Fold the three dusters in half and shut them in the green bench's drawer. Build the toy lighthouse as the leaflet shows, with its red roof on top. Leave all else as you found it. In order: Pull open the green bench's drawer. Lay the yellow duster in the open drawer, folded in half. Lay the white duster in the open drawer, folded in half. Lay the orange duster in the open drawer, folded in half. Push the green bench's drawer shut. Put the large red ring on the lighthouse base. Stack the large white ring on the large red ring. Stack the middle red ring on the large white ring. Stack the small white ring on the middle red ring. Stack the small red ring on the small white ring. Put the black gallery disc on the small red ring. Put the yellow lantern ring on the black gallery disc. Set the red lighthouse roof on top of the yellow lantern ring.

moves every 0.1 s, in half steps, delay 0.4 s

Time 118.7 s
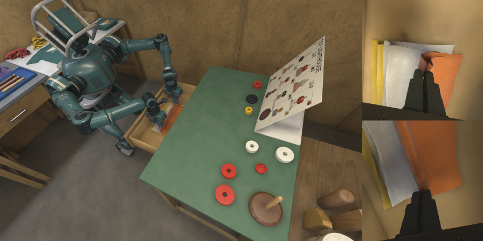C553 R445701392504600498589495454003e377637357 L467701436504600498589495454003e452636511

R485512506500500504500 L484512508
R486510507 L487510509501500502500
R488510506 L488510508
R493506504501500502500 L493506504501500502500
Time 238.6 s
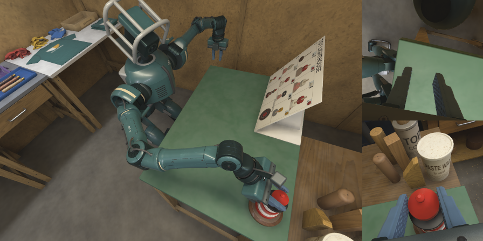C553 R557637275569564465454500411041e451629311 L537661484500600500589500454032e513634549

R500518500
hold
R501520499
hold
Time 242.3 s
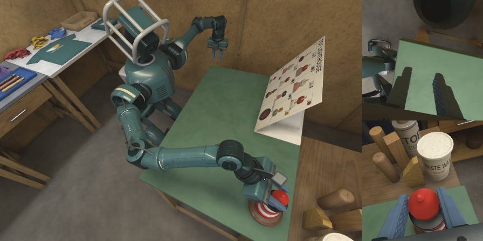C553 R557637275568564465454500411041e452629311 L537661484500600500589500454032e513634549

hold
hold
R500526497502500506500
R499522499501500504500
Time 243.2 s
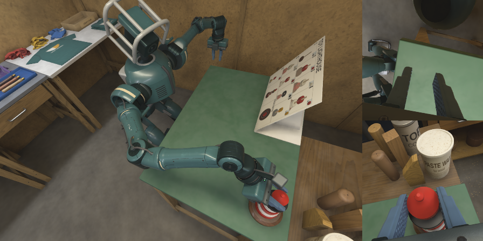C553 R557638276567566466455500411041e452629311 L537661484500600500589500454032e513635549

R499498499500500500500
hold
R500496500
hold
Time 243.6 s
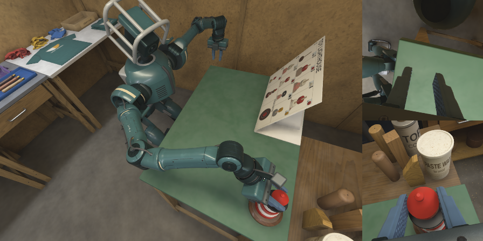C553 R557638276568565466455500411041e451629311 L537661484500600500589500454032e513635549

hold
hold
R500502500
R500504500
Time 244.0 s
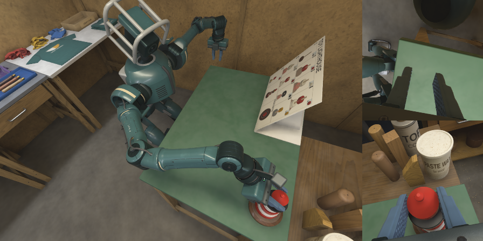C553 R557638275568565466455500411041e451629311 L537661484500600500589500454032e513634549

R500506500
hold
R500504500
R500506500
hold
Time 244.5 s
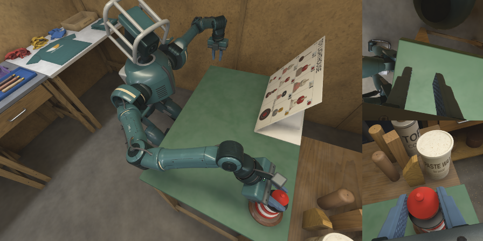C553 R557638275568565466455500411041e451629311 L537661484500600500589500454032e513634549

hold
R501504499500500503521
R501502499
hold
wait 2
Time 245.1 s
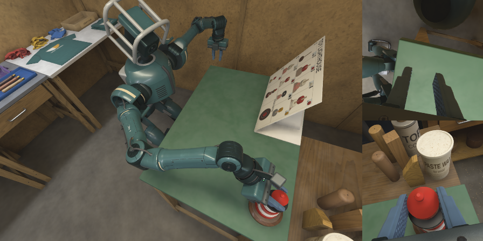C553 R557638275568564465455500411041e451629311 L537661484500600500589500454032e513634549

hold
hold
hold
R485498508500500500518
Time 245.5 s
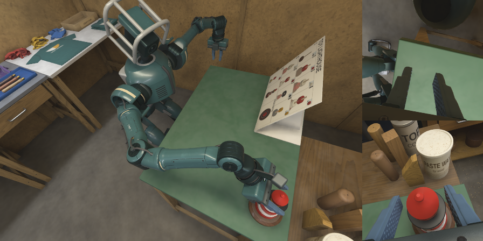C553 R557638275567565465455500411062e451629311 L537661484500600500589500454032e513635549

R469496517
R456496520
R453498523
R446498524
R439500525
R433504524
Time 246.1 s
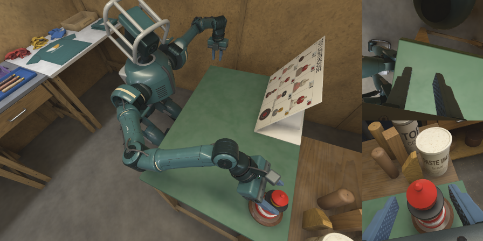C553 R553638277567565465454499411078e448629310 L537661484500600500589500454032e513634549

R429508523
R428510521501500499500
R425512521
R425514521
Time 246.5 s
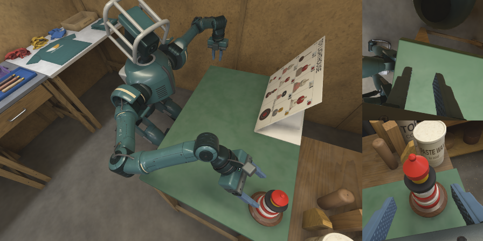C553 R541637283568565465454499411080e436631306 L537661484500600500589500454032e513634549

R427512520
R431512518500500500500
R434510516
R440510516
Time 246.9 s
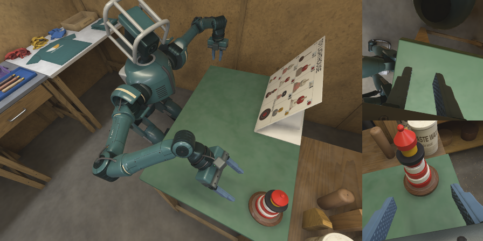C553 R525640287568564465454500411080e421634304 L537661484500600500589500454032e513635549

R445510517
R452508513
R463506509
R478504506
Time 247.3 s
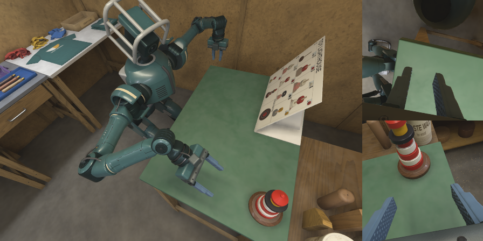C553 R511642291568564465454500411080e406636305 L537661484500600500589500454032e513635549

hold
hold
hold
hold
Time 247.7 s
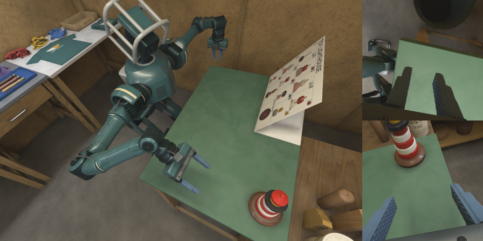C553 R502643293568564465454500411080e396637307 L537661484500600500589500454032e513635549

hold
hold
hold
hold
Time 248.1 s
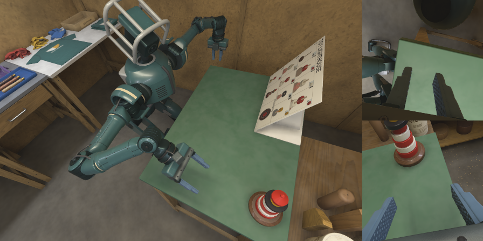C553 R501643294568564465454500411080e395637308 L537661484500600500589500454032e513635549

hold
hold
hold
hold
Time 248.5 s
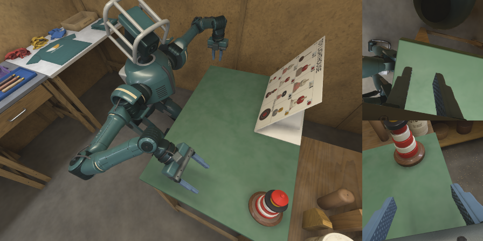C553 R501643294568564465454500411080e395637308 L537661484500600500589500454032e513634549

done
